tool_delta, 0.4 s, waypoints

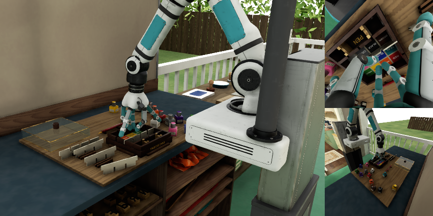R -94 475 1163, -4 100 0, -79 -3 61, 13, tips 0 -15 146, 110 -36 132, 9 12 147, -9 12 147, -113 -37 129. Base. Camera 560, 1 32 95, 100 -4 0

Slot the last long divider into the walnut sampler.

R641578504502498500499t500500500i504499496m500501500r500500499l500500500 B500500500
